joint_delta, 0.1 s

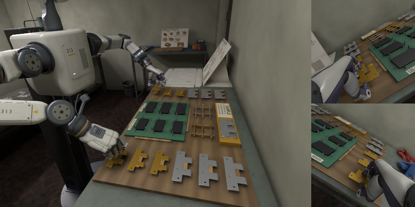R joints 5 94 -32 136 45 -36 68, 398 -293 885, -2 24 -97, 100 5 -1, 13, tips 17 27 107, 17 67 108, 6 44 74, -10 40 66, -21 39 60. L joints 52 83 -70 136 41 -47 69, 438 246 913, 7 -25 -97, -99 7 -9, 27, tips 17 -18 107, 16 -76 108, 6 -43 67, -10 -41 60, -21 -41 54. Torso joints 678. Base. Camera 669 -704 1296, -23 86 -45, 97 22 -6

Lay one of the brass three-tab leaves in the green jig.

R500502499500499502502501t500500500i499499500m500500501r500500501l500501500 L519372515483471388534485t500494498i501507498m500500498r500500499l500500499 B500500500
